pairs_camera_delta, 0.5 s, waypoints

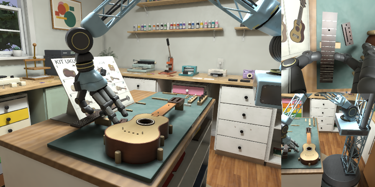R -166 78 753, 13 92 38, 88 7 -47, 33, tips 0 -30 158, 30 106 171, 0 26 160, -30 109 169. Base. Camera 307, 1 -98 -22

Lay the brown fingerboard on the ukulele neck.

position x=+27 y=-41 z=-7 rotation rx=+0.1 ry=-0.4 rz=+0.2 grip=-15 thumb thumb_x=+0 thumb_y=+8 thumb_z=-4 index index_x=+0 index_y=-10 index_z=+5 middle middle_x=+0 middle_y=-13 middle_z=-6 ring ring_x=+0 ring_y=-8 ring_z=+4
